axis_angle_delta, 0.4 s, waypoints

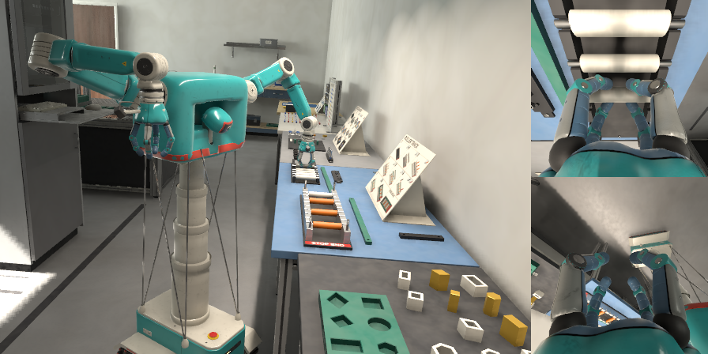R 303 -481 303, 1 -1 -100, -57 82 -1, 42, tips 0 -28 123, 28 0 123, 0 27 123, -28 0 123. L 182 629 42, -1 0 -100, -26 -97 0, 30, tips 0 21 123, 21 0 122, 0 -22 123, -23 0 122. Base. Camera 1125 -1227 559, -51 81 -27, 83 55 6

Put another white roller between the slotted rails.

right position: 0.0 0.0 0.0; gripper: 4.2; thumb: 0.0 0.0 0.0; index: 0.0 0.0 0.0; middle: 0.0 0.0 0.0; ring: 0.0 0.0 0.0
left position: 1.4 -2.1 7.7; gripper: 1.5; thumb: 0.0 -0.6 -0.3; index: -0.8 0.0 -0.3; middle: 0.0 0.9 -0.4; ring: 0.8 0.0 -0.3
base: 0.0 0.0 0.0
